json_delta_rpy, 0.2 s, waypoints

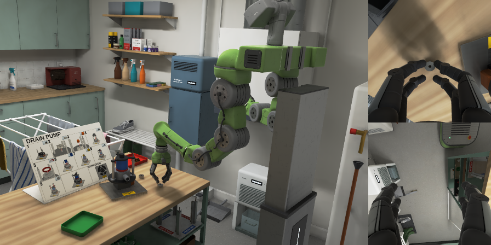R 465 -394 209, 0 0 -100, 0 100 0, 126, tips 18 -74 147, 18 74 147, -18 74 147, -18 -74 147. L 480 158 45, 0 0 -100, 58 81 0, 14, tips 18 15 146, 18 -15 146, -18 -15 147, -18 15 146. Base. Camera -624 1213 759, 65 -71 -26, -73 -68 5

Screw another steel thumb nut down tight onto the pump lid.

{"right": {"position": {"x": 0.6, "y": 0.3, "z": 0.0}, "rotation": {"roll": 0.0, "pitch": -0.1, "yaw": 0.0}}, "left": {"position": {"x": 0.5, "y": 0.7, "z": -0.2}, "rotation": {"roll": 0.0, "pitch": 0.0, "yaw": -0.1}, "thumb": {"thumb_x": -0.2, "thumb_y": 0.9, "thumb_z": -0.2}, "index": {"index_x": 0.0, "index_y": 0.1, "index_z": 0.0}, "middle": {"middle_x": 0.0, "middle_y": 0.1, "middle_z": 0.0}, "ring": {"ring_x": 0.0, "ring_y": 0.3, "ring_z": -0.2}}, "base": {"forward": 0.0, "left": 0.6, "turn_left": 0.0}}
